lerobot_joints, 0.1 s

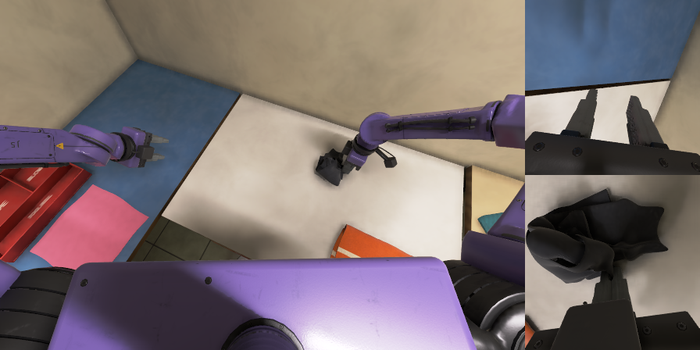R joints 115 46 26 103 -59 -52 -7, 456 -302 801, -5 4 -100, 85 -52 -6, 4. L joints 155 46 -9 128 -135 -8 -14, 474 302 920, 52 -25 -82, 74 -35 57, 42. Torso joints 765. Base. Camera 112 -1 1460, 44 -1 -90, -2 -100 0
{"right_j1.pos": 115.4, "right_j2.pos": 45.9, "right_j3.pos": 26.2, "right_j4.pos": 102.7, "right_j5.pos": -59.2, "right_j6.pos": -51.9, "right_j7.pos": -7.2, "right_grip.pos": 5, "left_j1.pos": 155.5, "left_j2.pos": 45.7, "left_j3.pos": -8.5, "left_j4.pos": 128.4, "left_j5.pos": -134.8, "left_j6.pos": -8.1, "left_j7.pos": -14.4, "left_grip.pos": 44, "t1.pos": 765.5, "forward.pos": 0.0, "left.pos": 0.0, "turn_left.pos": 0.0}

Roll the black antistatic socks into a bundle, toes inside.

{"right_j1.pos": 115.7, "right_j2.pos": 45.8, "right_j3.pos": 25.7, "right_j4.pos": 103.7, "right_j5.pos": -59.8, "right_j6.pos": -51.5, "right_j7.pos": -6.4, "right_grip.pos": 0, "left_j1.pos": 155.4, "left_j2.pos": 45.7, "left_j3.pos": -8.5, "left_j4.pos": 128.4, "left_j5.pos": -134.7, "left_j6.pos": -8.1, "left_j7.pos": -14.4, "left_grip.pos": 44, "t1.pos": 765.4, "forward.pos": -0.1, "left.pos": 0.0, "turn_left.pos": 0.0}
